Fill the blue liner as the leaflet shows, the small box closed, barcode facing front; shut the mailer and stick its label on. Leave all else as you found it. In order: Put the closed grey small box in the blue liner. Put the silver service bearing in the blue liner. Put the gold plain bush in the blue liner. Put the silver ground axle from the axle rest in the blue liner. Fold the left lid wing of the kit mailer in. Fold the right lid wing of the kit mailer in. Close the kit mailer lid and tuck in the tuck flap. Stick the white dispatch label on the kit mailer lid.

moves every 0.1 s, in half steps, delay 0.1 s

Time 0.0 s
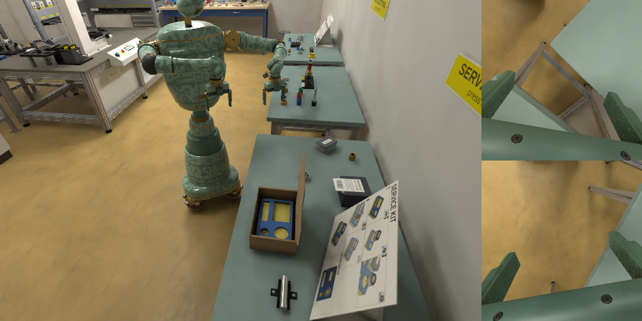C539 R468659553500600501593500536110e397595546 L546680609500600501593500536110e559618679

hold
L511498507500508500500
L531494516500518500500
R499498502 L551490528500530500500
L565486536500540500500
L575484538500546500500
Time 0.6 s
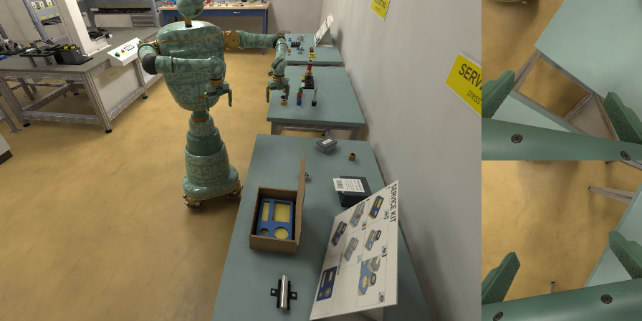C539 R469659553500600501593500536110e397596546 L554679613500600501598500520110e559611682

L579484539498548499500
L579484539498550499500
L578484541501550498500
L576484541501548498500
L576486541501548498500
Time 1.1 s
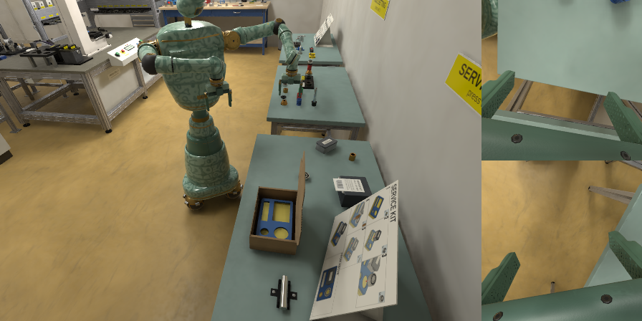C539 R468659553500600501593500536110e397595546 L575675623500600500597500476110e558590686

L579486539500548500500
L579486539500548500500
L576486541499548498500
L576486541499548498500
L576486541501548498500
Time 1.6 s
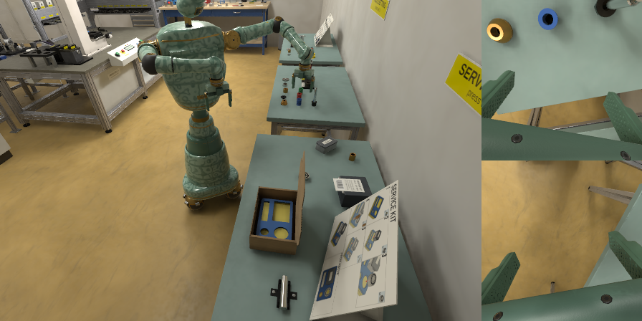C539 R469659553500600501593500536110e397595546 L595672633500600500578500437110e557588688

L576486541501548498500
L577486539501548498500
L575486536501546498500
L562488531501540498500
L545492524501530498500
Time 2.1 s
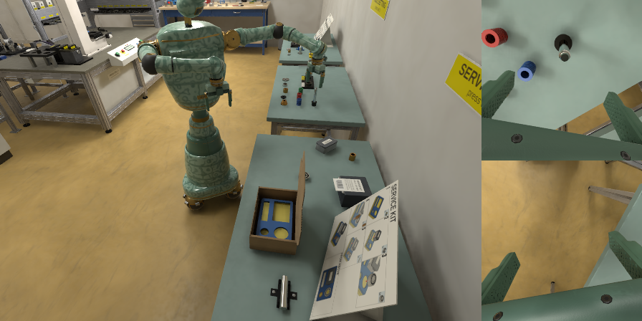C539 R469659553500600501593500536110e397595546 L617668644500600499542500409110e559598686

L527496515501518498500
L511498507
hold
hold
hold
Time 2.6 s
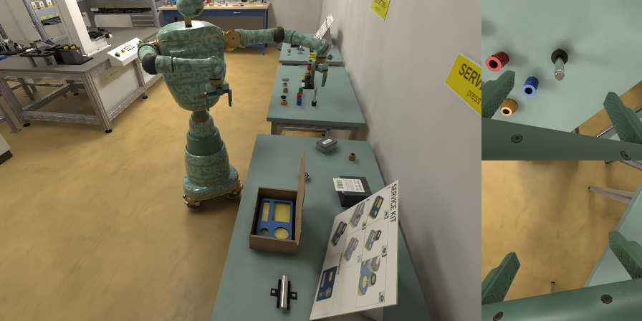C539 R468659553500600501593500536110e397595546 L620667646500600499535499406110e559601684

hold
R499500504502502499500
R502500509505506495500e492498498
R504500516510512494500e492498498
R505498520515516491500e488496497
R507496527519520491500e485496496
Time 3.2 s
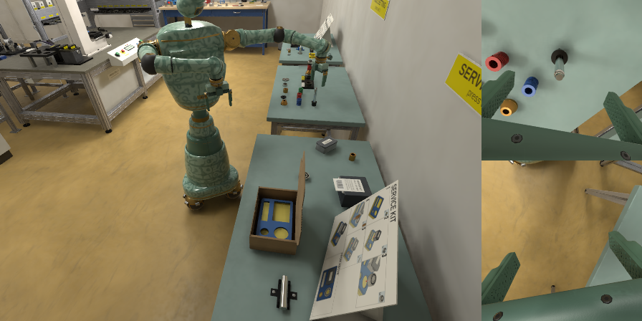C539 R469659555502600504595497532110e396595546 L620667646500600500535500406110e559601684

R510492532524526488500e481496495
R515490537528532487500e483502493
R518484540533538486500e475498493
R519476544539544485500e473498493
R523466545547552486500e467492493
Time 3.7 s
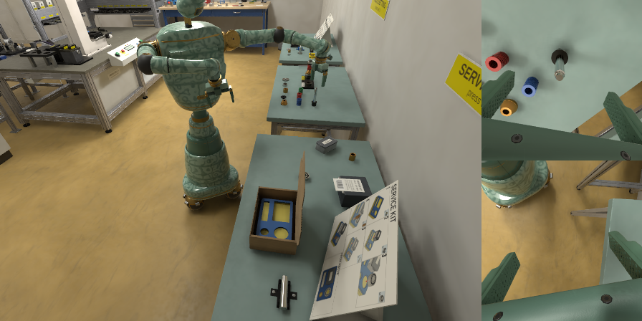C539 R472657563516596524598482504110e391595544 L620667646500600500535500406110e559602684

R526458544555558488500e465496493
R531448539560564491500e467498493
R535438532566568493500e467502493
R536428520574574495500e460500494
R536420505581578499500e458498495
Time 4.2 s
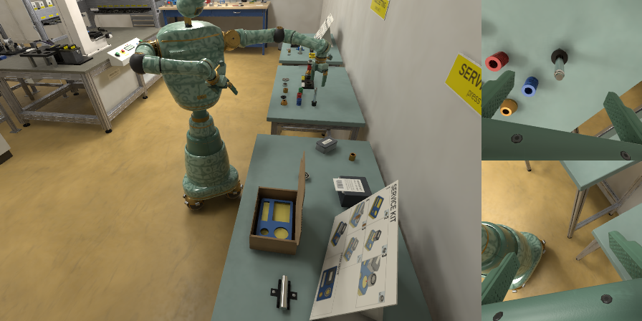C539 R480645574545574549582487444110e383593543 L620667646500600500535500406110e559601684

R535416486588582503500e455496496
R532416465596584505500e457500497
R527422443602584506500e453500498
R519432422605586509500
R505446404611586511500
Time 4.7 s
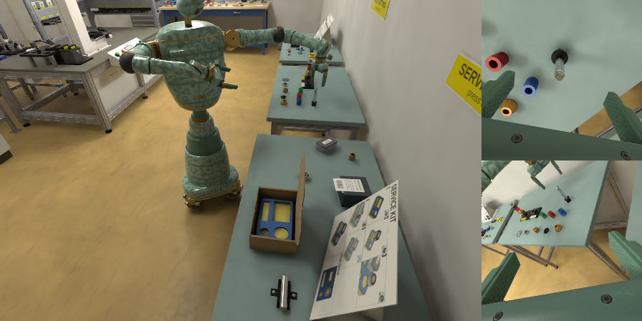C539 R489624568582535545523552418110e372592542 L620667646500600500535500406110e559601684

R490464390613586509500
R475486382613586509500
R459508380613588509500
R441530385611588509500
R424548395608586508500
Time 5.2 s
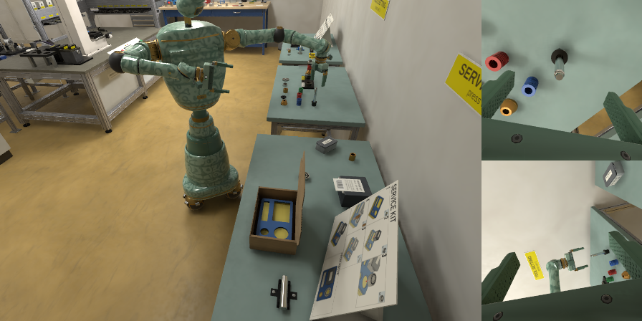C539 R486618539598521497479598506110e361591543 L620667646500600500535500406110e559601684

R410564410602586506500
R399576428595586507500
R391582450591584509500e466496510
R387582472584580512500
R387580491576578512500
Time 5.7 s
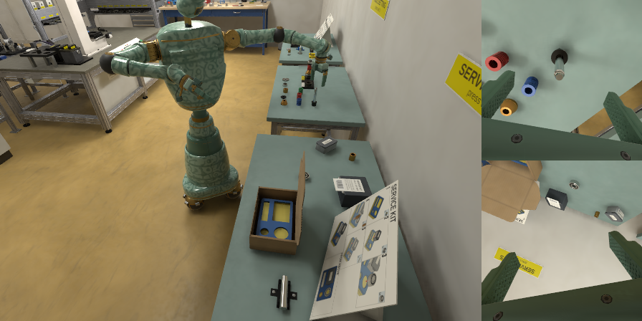C539 R462635518575550458515549586110e349592545 L620667646500600500535500406110e559601684

R386574507567574514500
R389566520560570516500e470498511
R397556531553564518500e473502509
R405548537545556518500e479500509
R415540540539550518500e481500508
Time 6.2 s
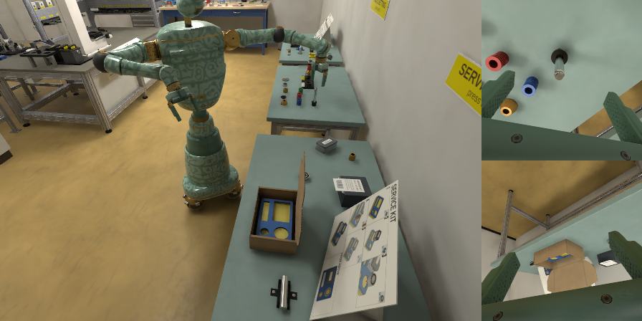C539 R433653520539583459568504573110e341592548 L620667646500600500535499406110e559601684

R425530540533544517500e486500507
R436524539529536516500e486496507
R448516534523530514500e488498505
R457510528517524513500
R469508523514516510500
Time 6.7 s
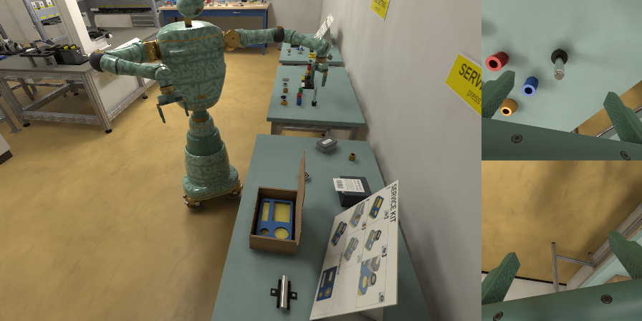C539 R414661530514596475590498544110e336592551 L620667646500600500535499406110e559601684

R480504513509510506500
hold
hold
hold
hold
B501500500
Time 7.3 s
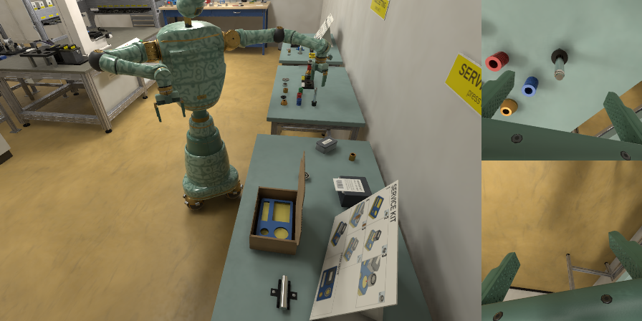C539 R410662534507598480593500536110e335591551 L620667646500600500535500406110e559601684

B502499501
B504497501
B506496501
R498500499 B508496501
B509495502
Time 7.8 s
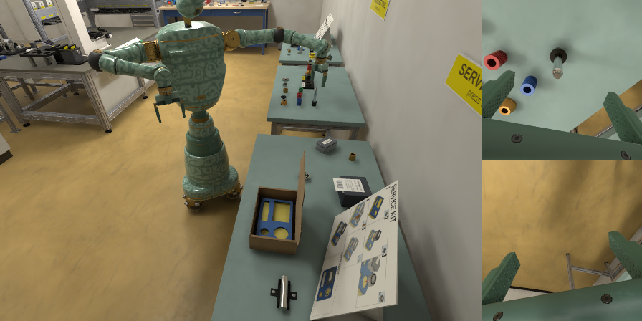C539 R410662532507598480593500536110e335591549 L620667645500600499535499406110e559601683

B511494503
B513493503
B514492503
B516491504
B518490504
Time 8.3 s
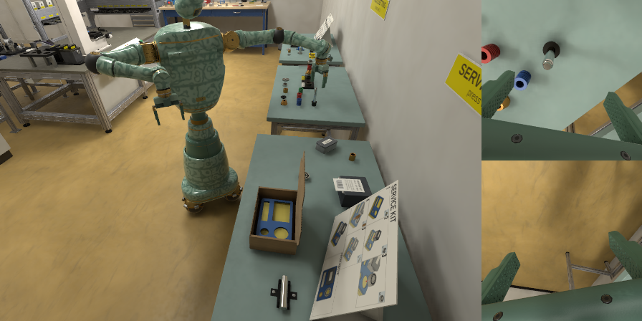C539 R410662525507598480593500537110e335591541 L619667640500600500536500407110e558601677

B519490504
B520489504
B522488505
B523487505
B525487506
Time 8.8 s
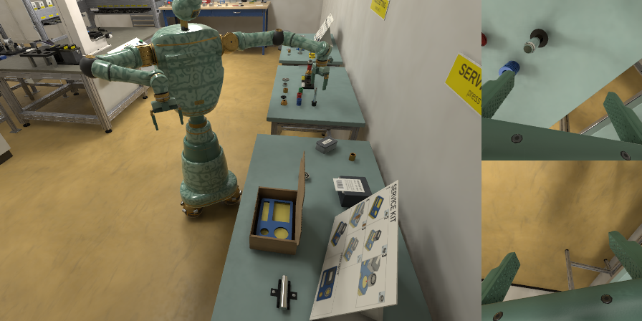C539 R410662513508598481592500538110e335591528 L618667631500600500537499407110e556601668

B526486506
B527485506
B528484506
B529484506
B530484507
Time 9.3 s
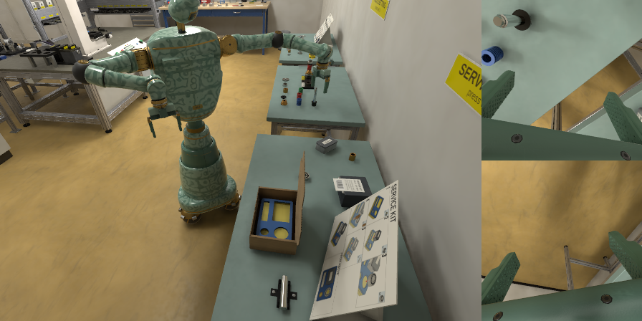C539 R411662497508598481592500540110e336591511 L616667620500600500539499408110e553601655

B531483507
B532483507
B532482507
B533482507
B533482508
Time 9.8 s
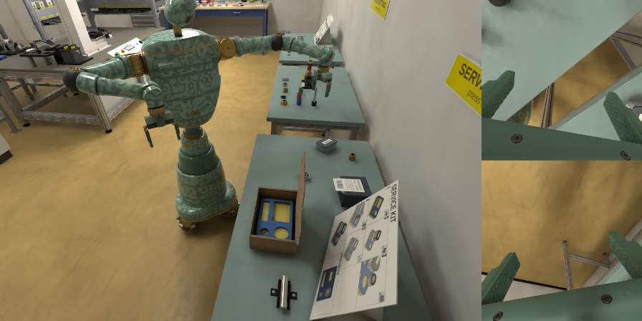C539 R413662478509598481590500543110e337591490 L614667606500600500542500409110e551601640

B534482508
B534481508
B534481507
B535481507
B535481508
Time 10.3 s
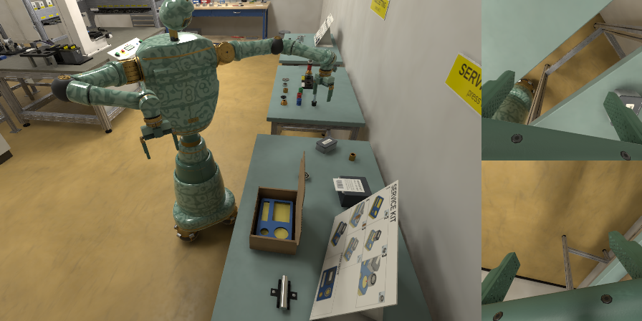C539 R415662458509598481589500545110e339591467 L613667591500600500544500410110e548601623

B535481508
B535481508
B534481508
B534481508
B534481507
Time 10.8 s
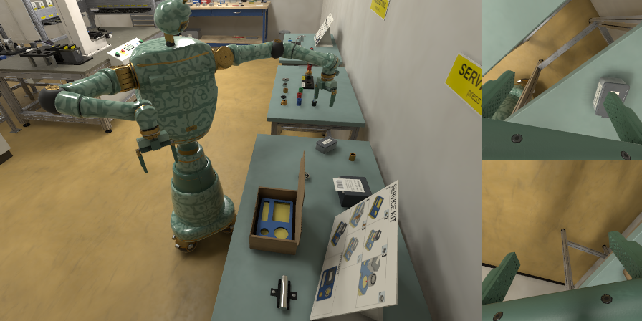C539 R418662437510598482588500548110e342591444 L612667576500600500547500412110e547601606

B533482507
B533482507
B532482507
B531483507
B531484507
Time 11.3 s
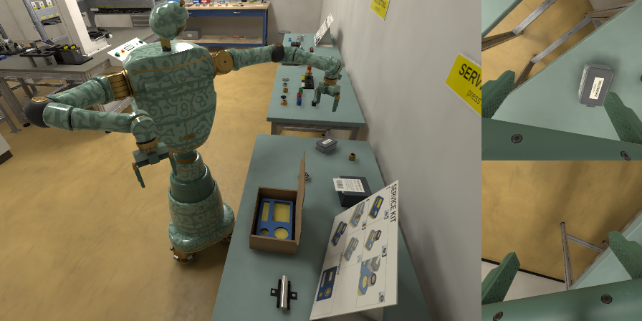C539 R421662417510598482587500550110e345591422 L611667561500600500549500413110e545601589

B530484507
B529484506
B528484506
B526485506
B525486506
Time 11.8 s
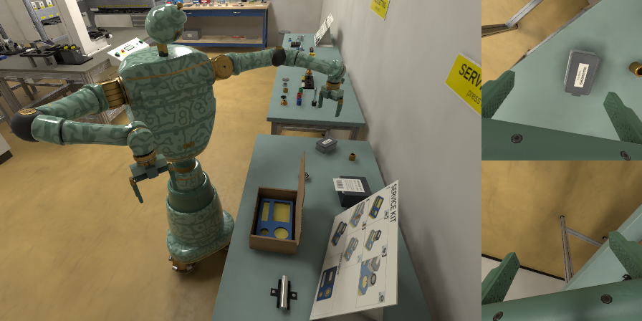C539 R425662399511598482585500552110e348591403 L611667548500600500551500414110e544601575

B524487505
B523488505
B522488505
B520489505
B518490504
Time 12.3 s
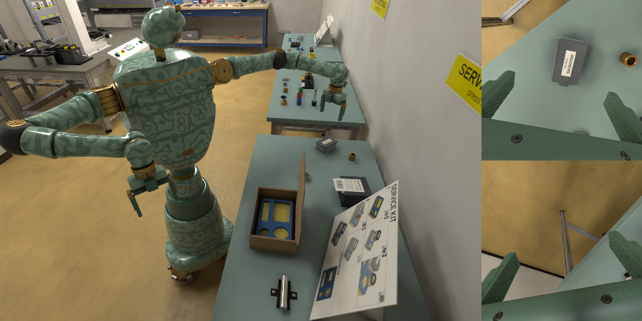C539 R428662385511598482584500554110e351591387 L611667538500600500553500415110e544601563

B517491504
B516491503
B514492503
B512493503
L499498502 B511494502
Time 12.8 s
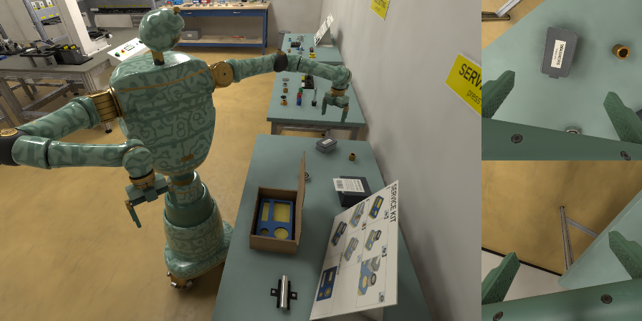C539 R430662374511598483583500555110e354591375 L611667530500600500554500416110e544601554

B509495502
B507496502
B505497501
B504498501
hold
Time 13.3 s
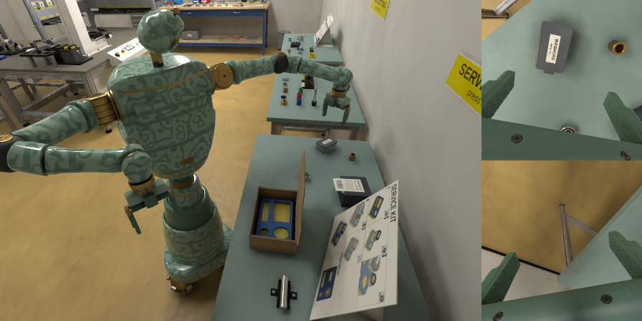C539 R431662370511598483583500555110e354591371 L612667527500600500555500416110e544601550

hold
hold
hold
hold
hold
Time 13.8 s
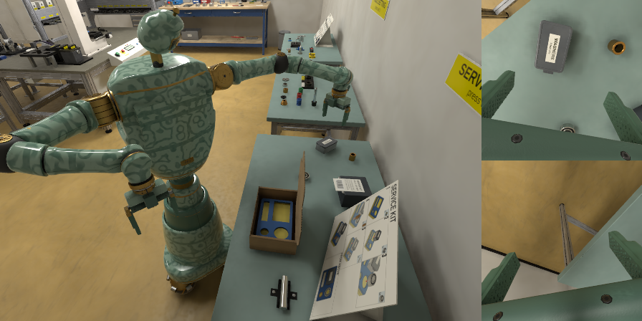C539 R431662370511598483583500556110e355591370 L612667526500600500555500416110e544601550

R500506500e501514498 L500506500
R500520500e497538495 L500520500e501514498
R500536500e498558493 L498534499e503522497
R498540499e498562493 L500538500e503522497
R498534501e496558493 L500534500e503520497
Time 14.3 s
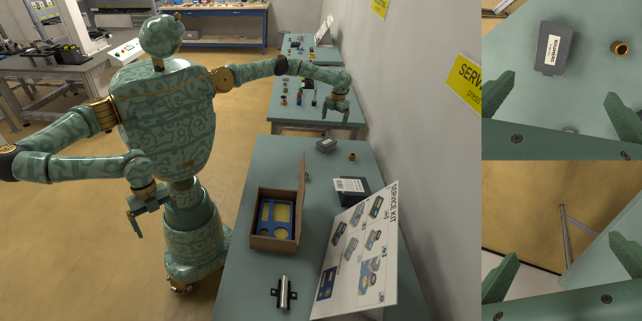C539 R431667370511598483583500556110e354598369 L612672526500600500555500416110e544604550

Re499538496
hold
hold
L498500501
hold
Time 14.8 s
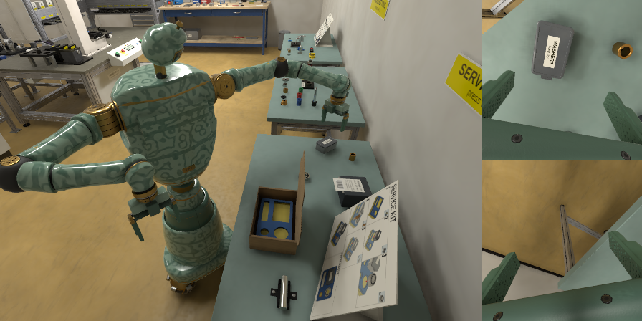C539 R431670370511598482583500556110e354606368 L612675527500600500555499416110e544606550

L500502500500500500495
L497522505
L494548513500498500493
L493572519
L494586521500498500496
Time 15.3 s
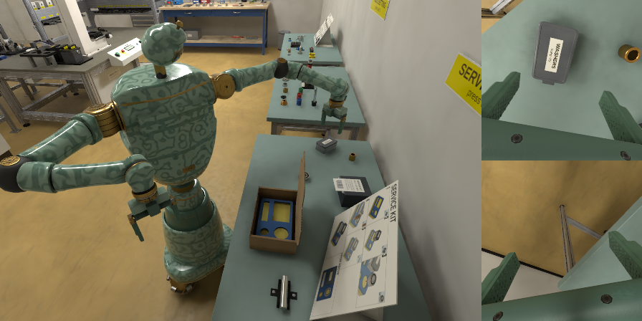C539 R431670370512598483583500556110e354606368 L611682528500600500555500417098e544607549

L493580519
L494560515
L496532509
hold
hold
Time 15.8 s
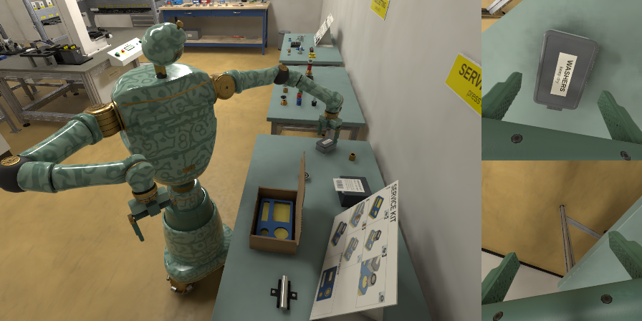C539 R431670370511598483583500556110e354606368 L610698532500600499556500417094e545614548

hold
hold
L502516501
L501534502
L502540501
L502534501
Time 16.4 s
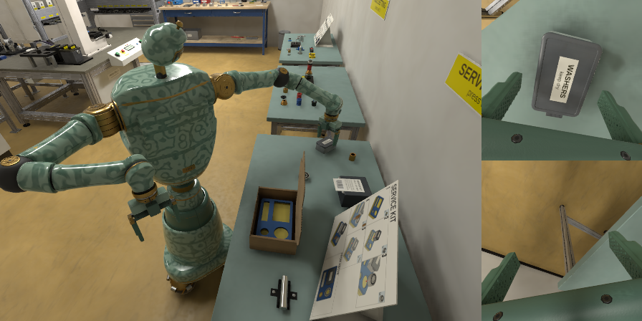C539 R431670370511598483583500556110e354606368 L610702532500600500556500417094e545618548

L500532500
L500528500
L500518500
hold
hold
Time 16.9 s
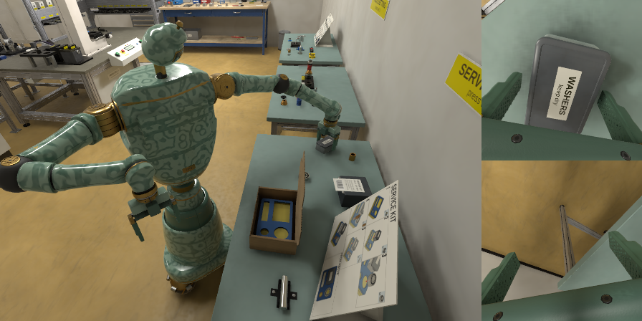C539 R431670370511598483583500556110e354606368 L610709532500600500556500417094e545625545

L499498502502500501460
L499498502500500500460
L500500500500500500460
L498500499500500500460
L498500499500500500490
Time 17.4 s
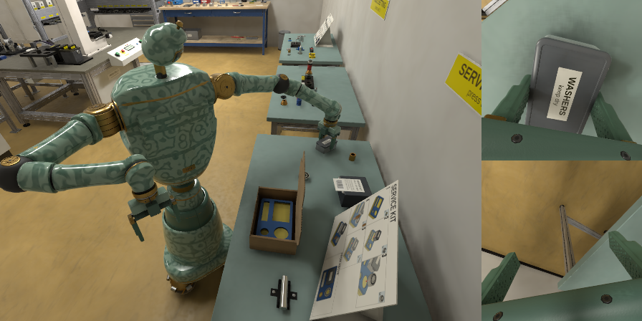C539 R431670370511598483583500556110e354606368 L610709532500600500556500417067e545625545

L500500500500500500490
L500500500500500500490
hold
hold
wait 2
L498476499
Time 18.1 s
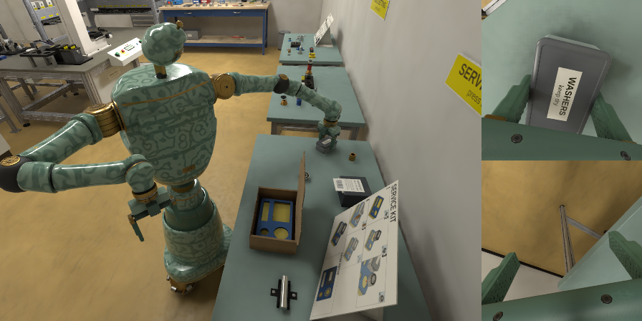C539 R431670370511598483583500556110e354606368 L610709532500600500556500417067e545625545

L493454494
L475450477498496499500
L452460456496492501500
L431470438494488500500
L421476430492486500500
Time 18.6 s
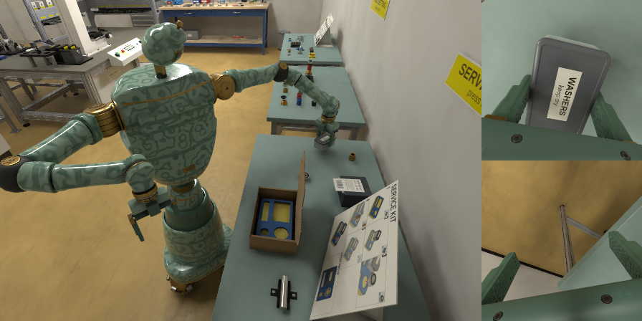C539 R431670370511598483583500556110e354606368 L603700526501600499559498419067e544612549

L418478427494484500500
L418478427493484502500
L419478425493484502500
L421480423494482500500
L421480423494482500500
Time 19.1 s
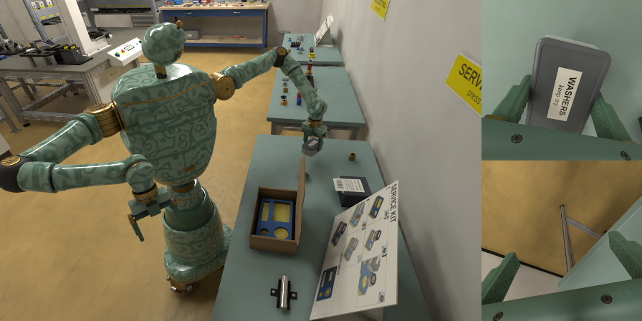C539 R431670370511598483583500556110e354606368 L582695506502600493570494429067e542594550

L422480421494484500500
L423480422494484500500
L423482424494482500500e508508492
L423482424494482500500e510522494
L427484425496484501500e515542491
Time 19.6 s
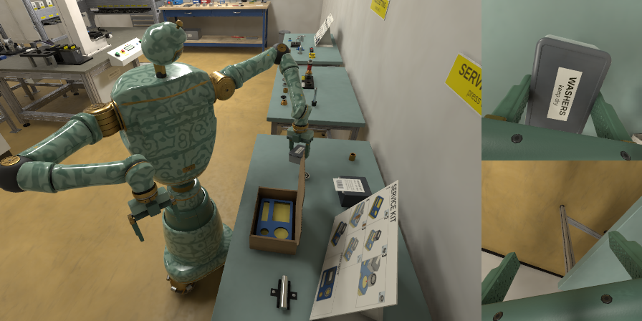C539 R431670370511598483583500556110e354606368 L562690486504599489581490442067e543590547

L440488437498486501500e515552491
L455490451498490501500e511564505
L461492461498490501500e499608518
L462492463498490499500e486672521
L453494450496488499500e483682487
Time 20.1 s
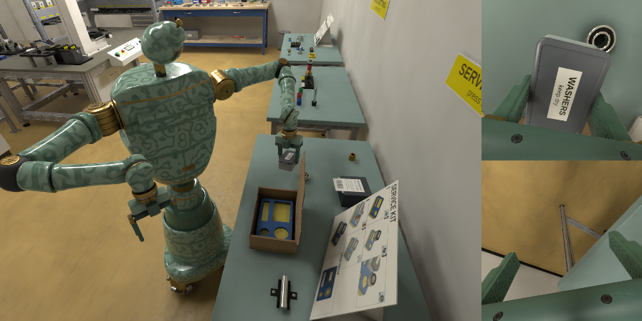C539 R431670370511598483583500556110e354605369 L548687472505599487587490451067e545607547

L445490434498486499500e494640451
L436490423498486499500e504604416
L431488418498486499500e506584398
L429492417498484499500e502568389
L429494417498484499500e500550382
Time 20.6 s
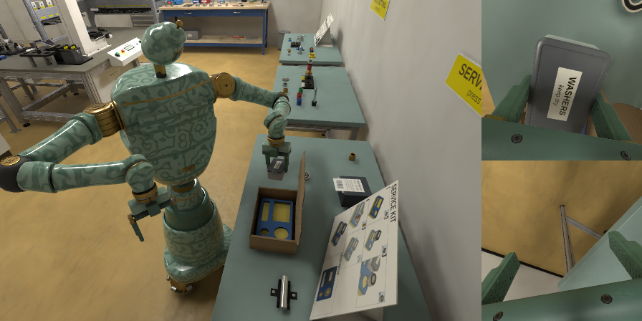C539 R431670370511598483583500556110e354606368 L532685453507599486592488463067e544642533

L429494417500484500500e496536381
L431496418500484500500e490524380
L435498417500486500500e485514384
L437502419500486500500e479510391
L448502432499488502500e478506411
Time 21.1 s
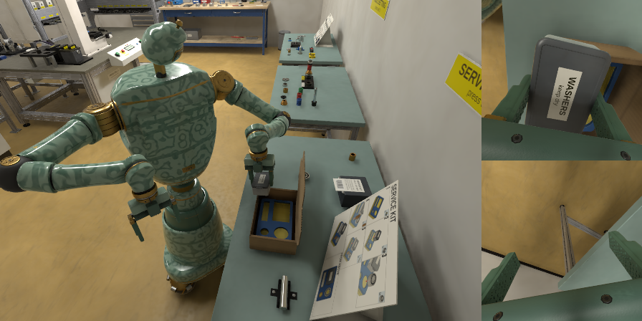C539 R431670370511598483583500556110e354606369 L515685431510599488596487476067e542651502

L459502450499492502500e480504437
L478502474
L492500492500498500500
hold
hold
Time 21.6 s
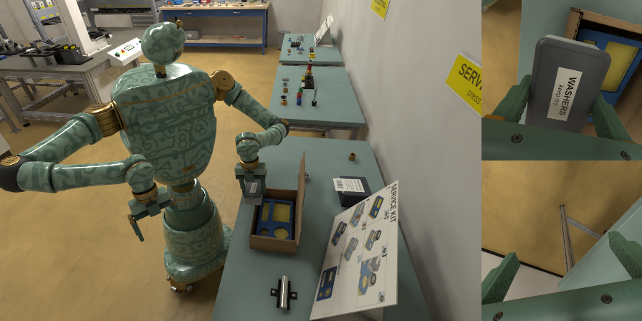C539 R431670370511598483583500556110e354606368 L507685422510599489597488481067e538652487

L528500495
L557500488
L578500486
L585502485e500508516
L576510487
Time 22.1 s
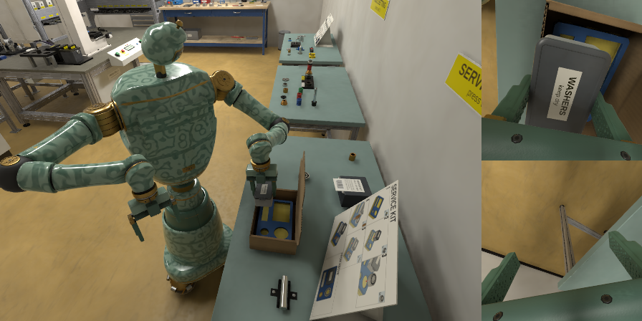C539 R431670370511598483583500556110e354606369 L520686419510599489597488481067e539652489

L559522489
L537532493
L517536498
L504524501
hold
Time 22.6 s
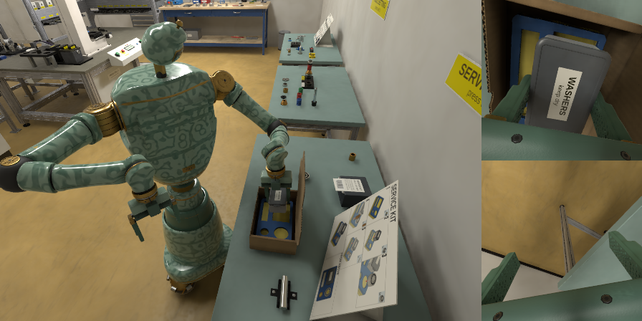C539 R431670370511598483583500556110e354606369 L531693417510599489597488481067e537656492

hold
hold
L511508490
L519518482500498500500
L516524486
L508526494
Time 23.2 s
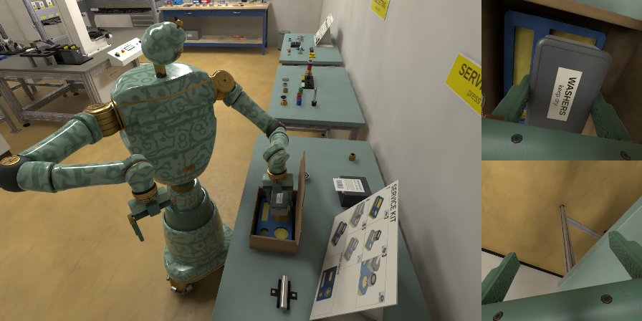C539 R431670370511598483583500556110e354606369 L533695415510599489598488481067e535658491

L502522499
L499516502
L497508512
L493502519501500502500
L496502515507500506500
